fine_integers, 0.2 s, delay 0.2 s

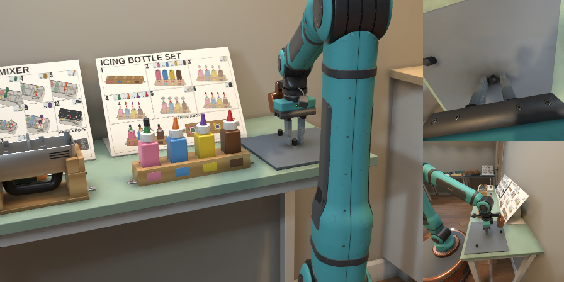R 422 -316 27, 0 0 -100, 38 92 0, 28. Camera -494 848 506, 70 -64 -31, -68 -73 -4
42163,-31607,2713,-6153,-30769,43,2757

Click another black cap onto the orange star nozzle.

42239,-31419,3108,-6152,-30772,54,0
